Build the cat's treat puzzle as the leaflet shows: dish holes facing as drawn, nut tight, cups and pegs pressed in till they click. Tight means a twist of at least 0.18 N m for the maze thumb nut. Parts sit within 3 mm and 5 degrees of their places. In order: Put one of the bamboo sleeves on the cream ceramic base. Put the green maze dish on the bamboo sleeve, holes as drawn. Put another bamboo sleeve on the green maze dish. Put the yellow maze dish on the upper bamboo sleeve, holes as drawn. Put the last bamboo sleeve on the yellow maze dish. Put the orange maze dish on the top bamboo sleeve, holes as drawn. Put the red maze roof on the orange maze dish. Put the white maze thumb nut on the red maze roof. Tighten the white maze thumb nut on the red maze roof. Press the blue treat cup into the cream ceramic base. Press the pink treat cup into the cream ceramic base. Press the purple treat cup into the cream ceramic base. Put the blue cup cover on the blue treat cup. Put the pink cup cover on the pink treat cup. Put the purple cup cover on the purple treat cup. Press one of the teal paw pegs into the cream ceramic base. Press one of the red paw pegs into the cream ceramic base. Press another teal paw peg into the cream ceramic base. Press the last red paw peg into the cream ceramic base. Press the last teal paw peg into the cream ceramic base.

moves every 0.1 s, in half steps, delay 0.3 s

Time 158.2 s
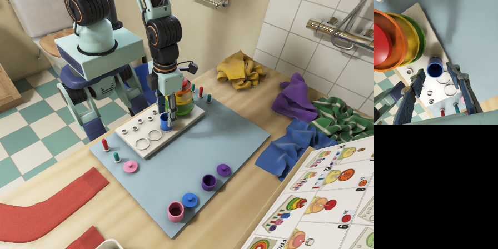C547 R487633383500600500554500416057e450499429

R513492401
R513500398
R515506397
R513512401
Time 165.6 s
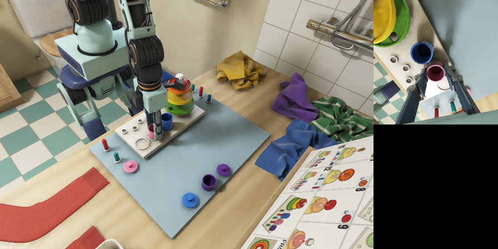C547 R478643374500600500554500416040e451503421

hold
hold
hold
hold
hold
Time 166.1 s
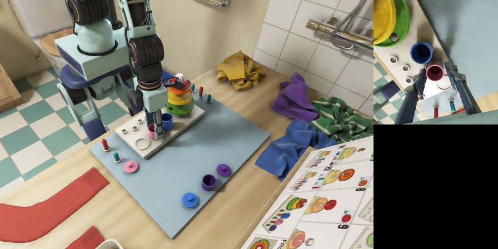C547 R478642374501600500554500416054e451503421

R499492501
R500474500
R508454491
R521438479
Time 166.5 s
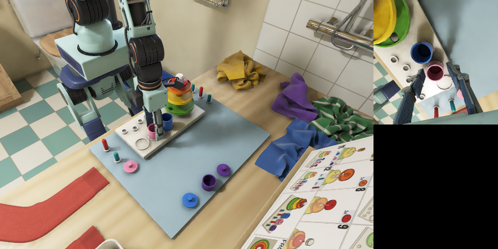C547 R478642374500600500554500416058e451503421

R539440463
R556458446
R566482436
R571496430
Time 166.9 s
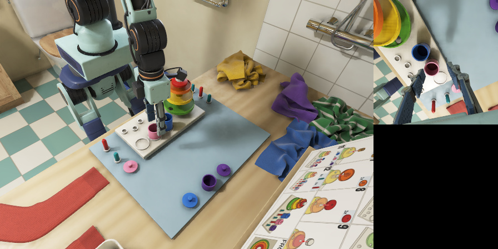C547 R481631371501600500553499415058e448500425

R569506433
R570512431
R570520431
R569524433
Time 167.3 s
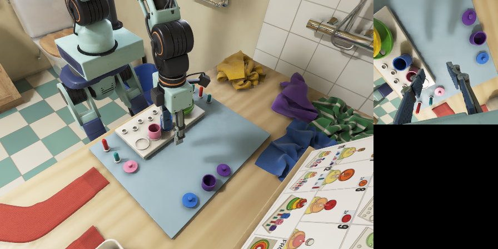C547 R495627357500600500553500415058e455506419

R566528436
R566534436
R557536444
R539534460
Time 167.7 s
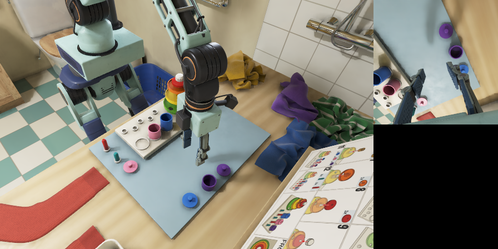C547 R512632341499600501553501415058e468523405

R522524477
hold
hold
hold
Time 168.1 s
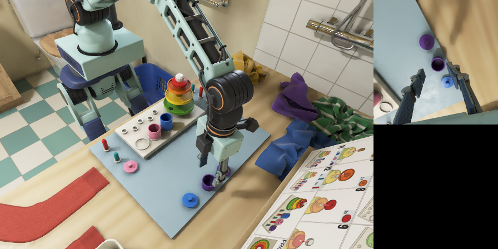C547 R521638332499600501553501415058e473535399

hold
R499524499
R499546499
R499552499
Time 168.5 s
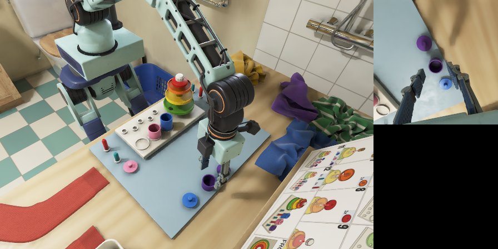C547 R521639332500600500553500415057e474537398

R500536500
R499522501
hold
hold
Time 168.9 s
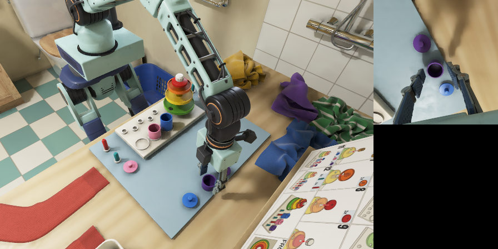C547 R521647331500600500553500415058e475540397

hold
hold
R500500500500500500460
R500500500500500500460
R500500500500500500460
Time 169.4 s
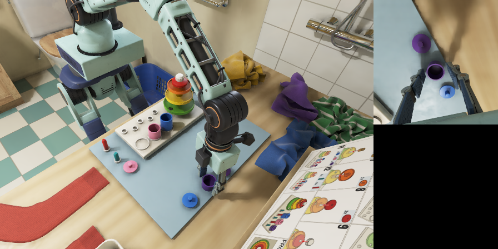C547 R521649331500600500553500415058e475541396

R500500500500500500460
R500500500500500500490
R500500500500500500490
R500500500500500500490
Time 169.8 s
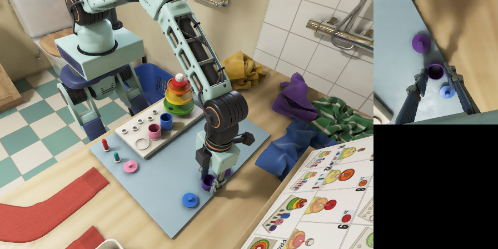C547 R521649331500600500553500415041e475541396

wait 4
R489484500
R470468502
R438464506e460442506
R411472511
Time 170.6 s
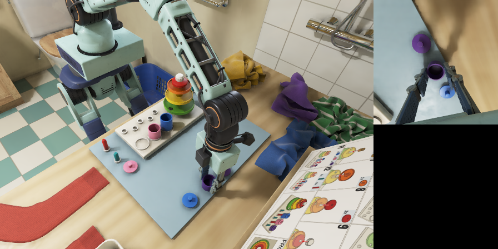C547 R521649331500600500553500415040e475541396

R400476519
R401478529
R401482541
R406484550
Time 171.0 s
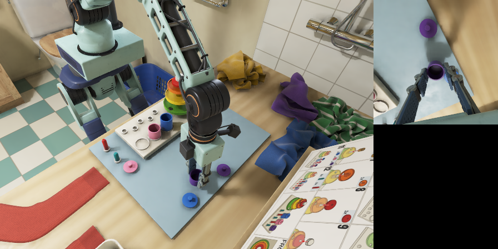C547 R506642333501600499553499415040e465526399

R416486563
R423490573
R430494583
R441498583
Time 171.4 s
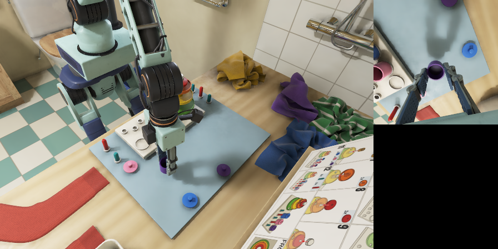C547 R487639341501600499553499416040e456515404

R457508567
R474514544
R487512521
hold
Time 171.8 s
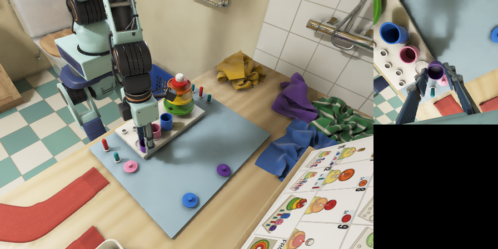C547 R472637358501600499553499415040e448504415

hold
R501500499
R500502500
R500510500
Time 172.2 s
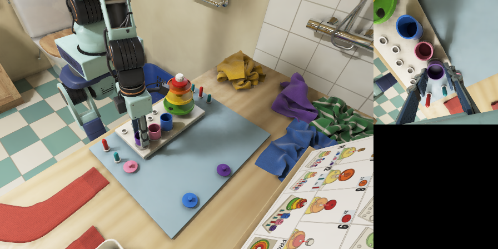C547 R468639364500600500554500416040e446503417

R500518500
R499524499
R499524499
R500524500
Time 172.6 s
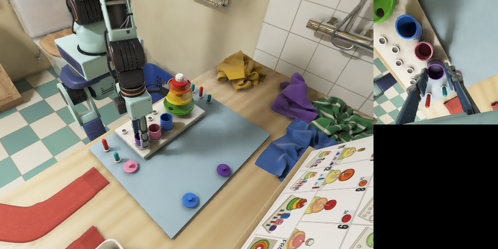C547 R468640364500600500554500416040e447503416

R501528499
hold
R501520499499500501500
hold
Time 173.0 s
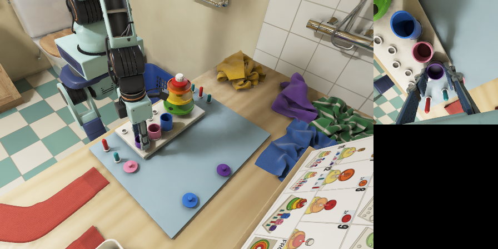C547 R468644365500600500553500415041e448505414

hold
R500508497
R500498497
R500494497
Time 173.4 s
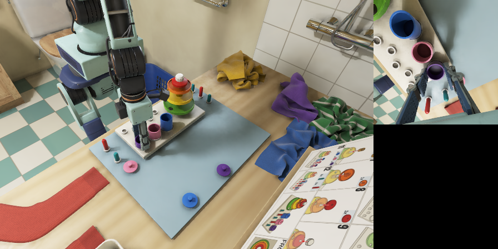C547 R468644365500600500553500415041e449505414

hold
hold
R500494497500500500516
hold
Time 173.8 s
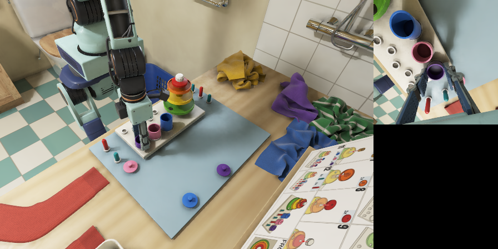C547 R468644365500600500553500415041e448505414

hold
hold
hold
hold
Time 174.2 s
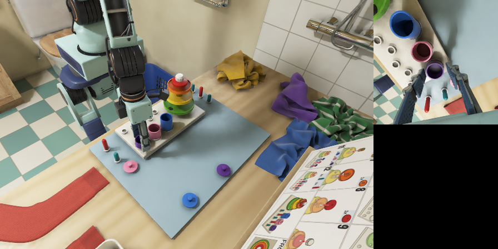C547 R468644364500600500553500415057e448505414

R501490499
R503472497
R517462483
R538462459
R556470437
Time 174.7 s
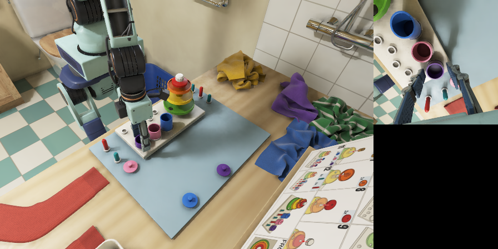C547 R468643364500600500553500415057e448504415

R563482427
R567492420
R568498419e532550450
R567502423
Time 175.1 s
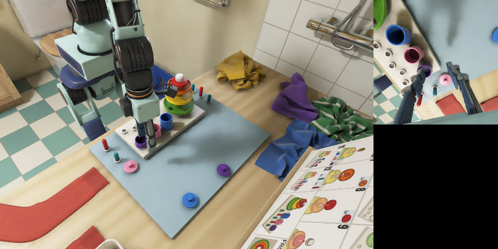C547 R477634354500600500553500415057e452507413

R566506422
R567510423
R567514423
R557518433
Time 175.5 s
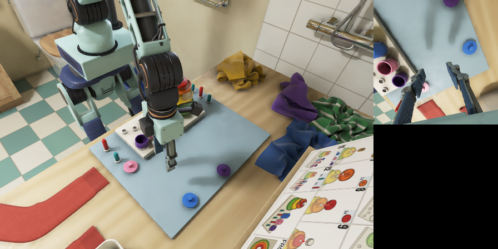C547 R490634339499600501553501415057e457516404

R543522450
R527518470
R508508489
hold
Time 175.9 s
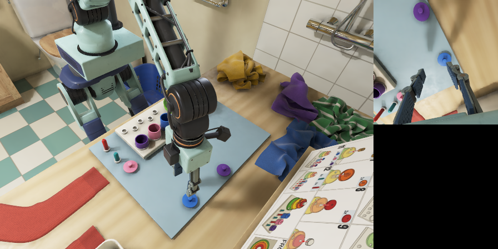C547 R504636323499600501553501415057e465533393

hold
R501500499
hold
R500500500
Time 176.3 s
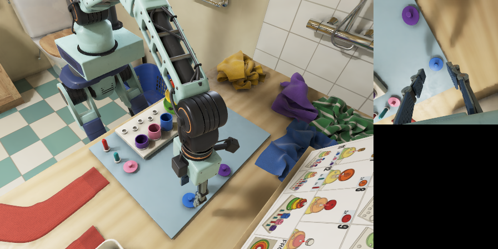C547 R507639319499600500553501415057e467539391

R500512500500500500471
R499534499
R499550499
R500548500
